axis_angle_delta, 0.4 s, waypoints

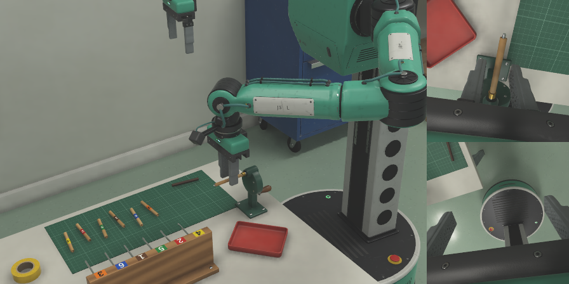R 577 27 345, 0 0 -100, 0 -100 0, 110. L 600 357 120, 0 0 -100, 13 -99 0, 29. Camera 1090 1458 926, -33 -80 -51, -91 40 -4

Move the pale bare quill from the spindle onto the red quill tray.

right position: 0.0 0.0 0.0
left position: 0.1 0.0 0.0; gripper: 0.0
